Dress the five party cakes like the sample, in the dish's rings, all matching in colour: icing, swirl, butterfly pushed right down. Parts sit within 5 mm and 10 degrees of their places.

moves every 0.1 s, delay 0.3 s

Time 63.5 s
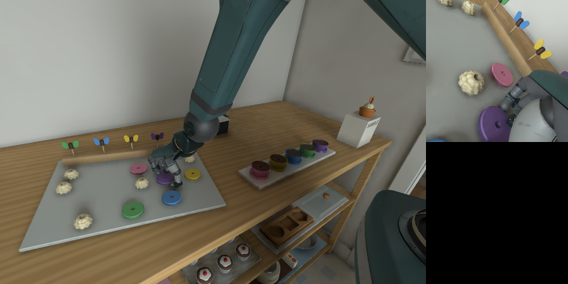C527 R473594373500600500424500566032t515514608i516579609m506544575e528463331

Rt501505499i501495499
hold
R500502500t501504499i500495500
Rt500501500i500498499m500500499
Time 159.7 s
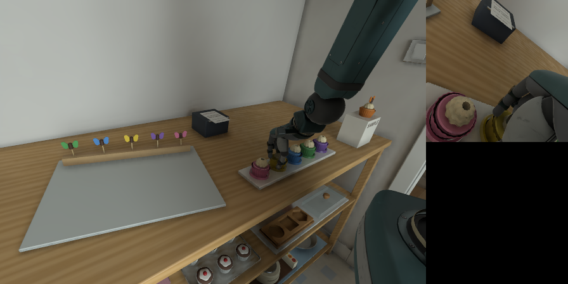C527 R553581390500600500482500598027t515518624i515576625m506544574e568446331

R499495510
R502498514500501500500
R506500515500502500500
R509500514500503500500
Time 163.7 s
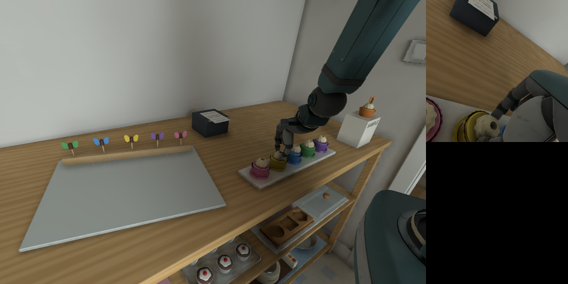C527 R560579398500600500489500599016t515525624i515567625m507545564e571447333

Rt500494500i500506500m500499504
Rm500499506
Rm500499507
Ri500501500m500500505
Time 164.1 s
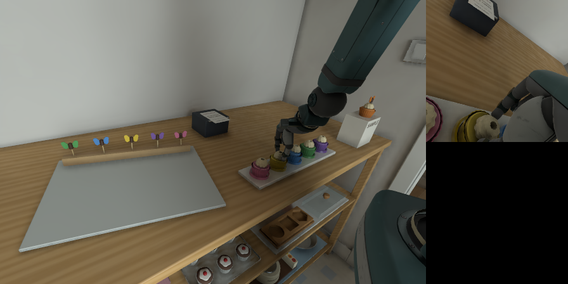C527 R560579398500600500489500599022t515521624i515571625m507545565e571447333

R501496500m500500503
R504493501500501500500m500500502
R510493502500503500500
R515497503500504500500i500501500
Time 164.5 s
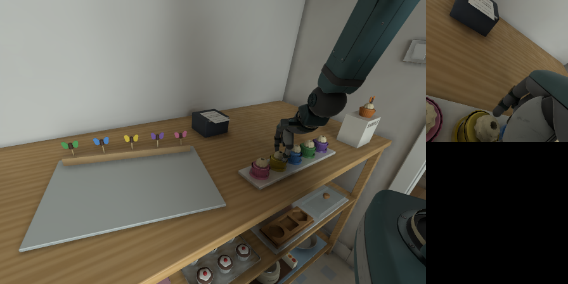C527 R560579398500600500489500599026t515518624i515575625m507544573e571447332

R515503503500504500500
R512507502500503500500
R507508501
R503508501
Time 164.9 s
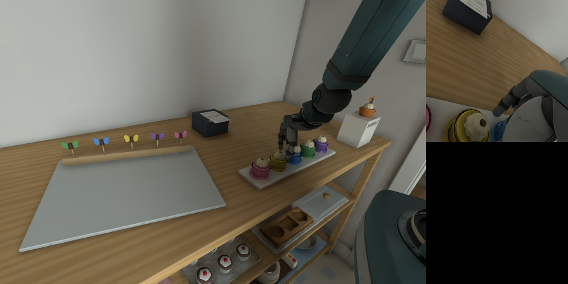C527 R564577399500600500493500600027t515518624i515575625m507543574e573446331

R502505501
R504502501500501500500
R505500501
R504500501500501500500
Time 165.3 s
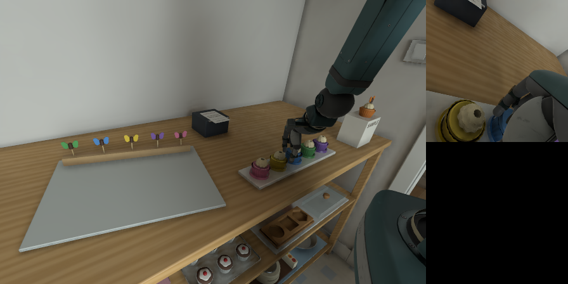C527 R566581399500600500495500600027t515518624i515576625m506543574e573448334

R504500502
R504500502500501500500
R504500501
R503500501500501500500
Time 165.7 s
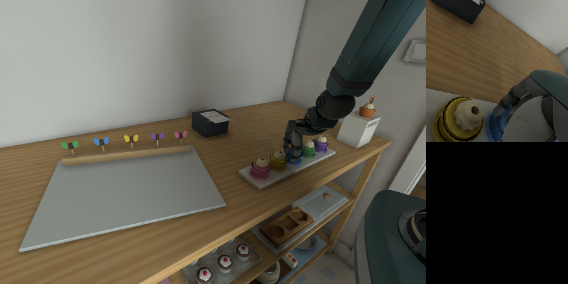C527 R568581400500600500497500600027t515518624i515576625m506543574e574448335

hold
hold
hold
R499496501i500500501
